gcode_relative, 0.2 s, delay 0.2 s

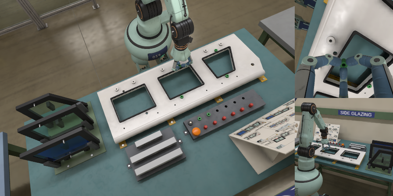R 309 3 85, 1 0 -100, 100 -3 1, 13, tips 0 -14 131, 13 6 132, -13 7 131. Base. Camera 809 -328 866, -46 11 -88, 43 90 -11

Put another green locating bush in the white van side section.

G91 G1 X-2.4 Y-0.8 Z-1.7 A0.0 B0.0 C0.0 S0.0
